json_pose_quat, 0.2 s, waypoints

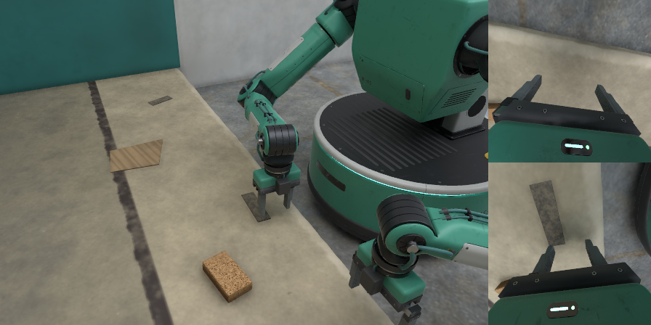R 479 38 37, 0 -1 -100, -100 4 0, 62. L 473 409 93, 0 0 -100, 0 100 0, 110. Camera 859 676 696, -34 -75 -57, -91 41 0
{"right": {"position": [0.479, 0.038, 0.037], "rotation": [0.003, 0.694, -0.720, 0.003], "gripper": 0.062}, "left": {"position": [0.473, 0.409, 0.093], "rotation": [0.001, 0.000, -1.000, 0.001], "gripper": 0.110}}

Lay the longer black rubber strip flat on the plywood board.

{"right": {"position": [0.483, 0.028, 0.037]}, "left": {"rotation": [0.001, 0.000, -1.000, 0.000]}}
